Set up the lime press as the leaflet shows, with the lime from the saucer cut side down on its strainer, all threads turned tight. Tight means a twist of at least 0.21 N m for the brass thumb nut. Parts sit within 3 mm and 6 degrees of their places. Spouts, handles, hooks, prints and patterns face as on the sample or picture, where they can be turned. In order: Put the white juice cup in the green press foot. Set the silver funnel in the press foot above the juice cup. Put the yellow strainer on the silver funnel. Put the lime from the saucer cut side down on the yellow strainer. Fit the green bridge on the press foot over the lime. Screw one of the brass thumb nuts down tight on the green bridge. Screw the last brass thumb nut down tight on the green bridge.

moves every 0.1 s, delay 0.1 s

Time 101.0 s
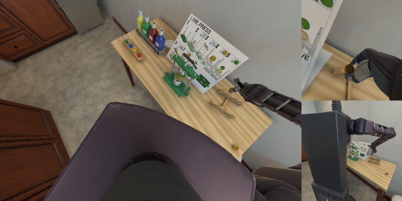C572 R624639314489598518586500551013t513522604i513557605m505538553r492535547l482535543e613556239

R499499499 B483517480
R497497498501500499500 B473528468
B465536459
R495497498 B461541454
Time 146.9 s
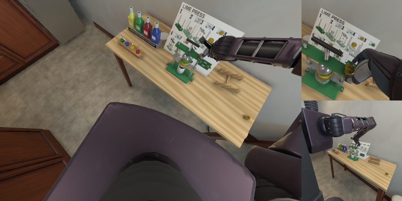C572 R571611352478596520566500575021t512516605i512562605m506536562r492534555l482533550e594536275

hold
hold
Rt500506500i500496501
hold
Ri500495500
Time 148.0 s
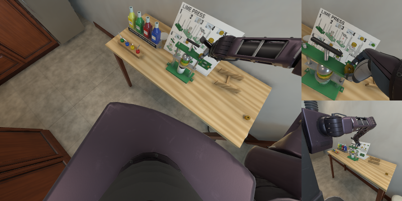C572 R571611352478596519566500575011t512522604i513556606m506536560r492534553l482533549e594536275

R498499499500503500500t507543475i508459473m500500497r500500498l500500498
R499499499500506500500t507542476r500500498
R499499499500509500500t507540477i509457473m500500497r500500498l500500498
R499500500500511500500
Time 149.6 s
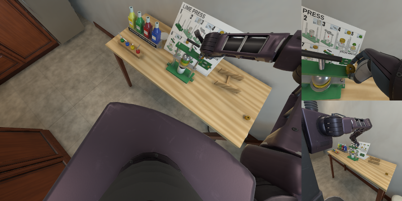C572 R570611352487595527591500541009t504526603i515558606m506538553r492536547l481536543e589538281

hold
hold
hold
hold
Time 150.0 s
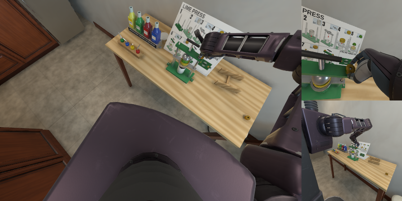C572 R570611353487595527590501543010t506525603i515558605m506538553r492536547l481536543e589538281

R500499499500503499500t518538479i507458475
R500499498500504499500t510518494i501480493
R500499498500505500500t500499500i500501500
R501499498500507500500t500498500i500503500
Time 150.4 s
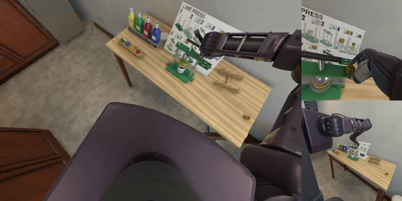C572 R570611352488596527592500540011t505524603i515558606m506538553r492536547l481536543e588538281

R500496497500507499500t501496500i500505500
R500493496501506499500t504486500i500513500m500499503r500499502l500500501
R505495490500504500500t507480500i499513500m500500505r500498505l501498504
R511500481t506486501i499508500m500500505r500500504l501497504
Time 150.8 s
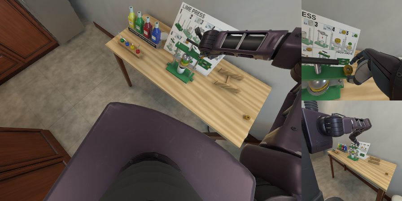C572 R572609350491596528595500532029t508512604i514570606m506537555r492534549l481535544e589537281

R517506471499499499500t504494501i499502500m500500505r500500503l501499503
R522511464498498499500t502500501i499500500m500499504r500500502l500500501
R525516459495496498500m500499504l500500501
R526519458494494498500r500500502l500500501
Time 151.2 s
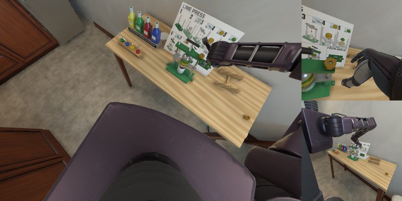C572 R581614337492597525594499534036t512506605i513572606m506537561r492534553l482534547e598537272

R527520458493494497500t500501500l500500501
R529521457492494497500r500500502l500500501
R530521459492493497500l500500501e521512463
R531520461493493496500r500499502l501499502e522521456
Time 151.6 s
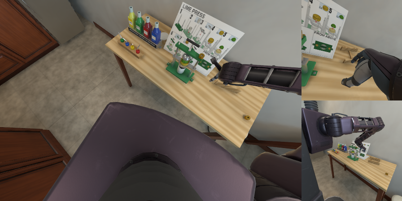C572 R593622319493599514590500543035t512506605i513572606m506537562r492534555l482533548e607540258

R534521462493493496500
R537521464493494496500
R538521466493493496500
R538521468493493495500e508526455
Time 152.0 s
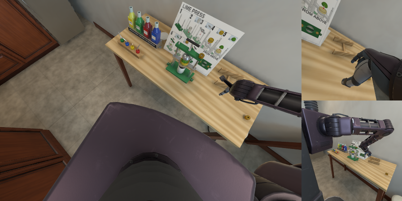C572 R609632304498600503585500552035t512506605i513572606m506537562r492533556l483532550e613546242

R540521470493494495500e506528455
R544521470493494495500e502519468
R544520474494493495500
R544520477494493495500e500508485
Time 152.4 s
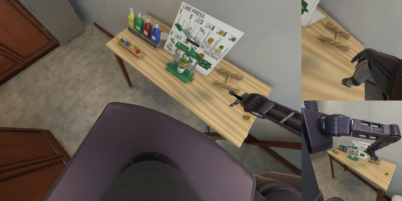C572 R627641291505600494580500560035t512506605i513572606m506537562r492533556l483532550e614554228

R544521478494494495500e499510490
R545520479494494495500
R544520480495495495500e497512498
R540518482497496496500
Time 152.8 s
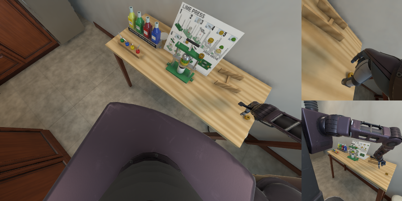C572 R647650282513598486574500567035t512506605i513572606m506537562r492533556l483532550e614559226

R533516484498497497500
R526514488
R517511493
R509508496
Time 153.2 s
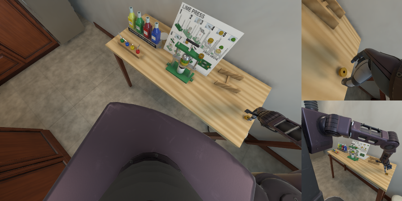C572 R659657277515598484572500569035t512506605i513572606m506537562r492533556l483532550e613564228

R503505498
hold
R499500500
hold
hold
